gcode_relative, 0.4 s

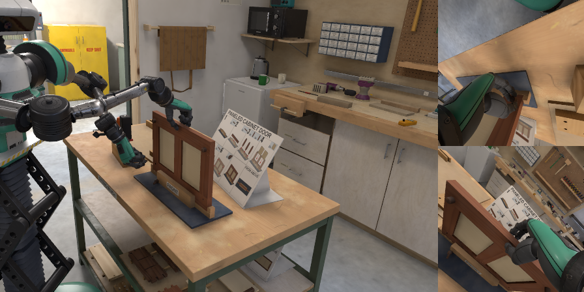R 548 173 280, 8 11 -99, 54 83 14, 12, tips 21 45 119, 23 73 125, 3 70 124, -10 40 66, -21 39 60. L 369 284 88, 58 68 -45, -15 63 76, 8, tips 14 -36 124, 24 -59 125, 6 -57 125, -10 -42 56, -22 -41 51. Base. Camera 829 -1025 700, -10 93 -37, 99 13 6

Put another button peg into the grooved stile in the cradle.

T1 G91 G1 X0.0 Y0.0 Z0.0 A0.0 B0.0 C0.0 S0.0
T2 G91 G1 X4.9 Y-14.0 Z-12.7 A3.7 B-15.4 C-0.5 S0.0
